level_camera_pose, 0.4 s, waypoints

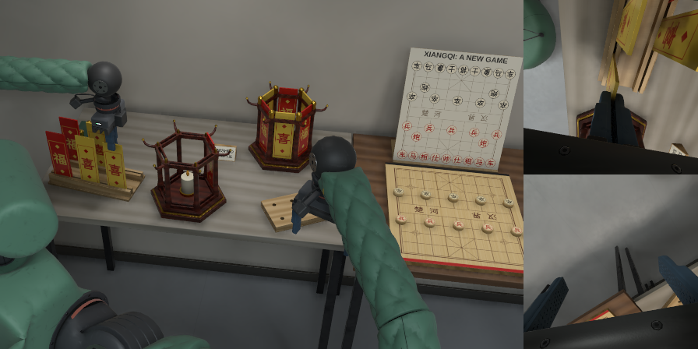R 168 957 982, 0 100 -1, -86 0 51, 110. L -362 1078 1445, 0 100 0, 26 0 96, 3. Base. Camera 1256, 3 63 78, 100 -4 0
R542739496500600499414500551110 L409770611500600500526500596003 B500500500

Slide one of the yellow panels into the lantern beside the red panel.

L410734611500600500526500596000
